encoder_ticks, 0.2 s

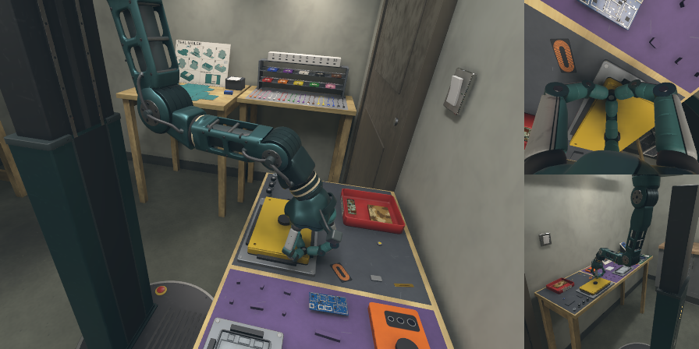R joints 15 6 86 11 -53 162, 474 -89 869, 0 0 -100, -100 1 0, 11, tips 0 -15 136, 12 7 135, -11 6 136. Torso joints 829. Base. Camera 456 -562 1305, -15 87 -48, 98 20 6
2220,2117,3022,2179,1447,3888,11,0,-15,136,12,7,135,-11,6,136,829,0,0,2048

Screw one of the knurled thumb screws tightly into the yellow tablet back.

2226,2120,3017,2205,1440,3845,9,0,-16,136,12,7,136,-11,6,137,829,0,0,2048
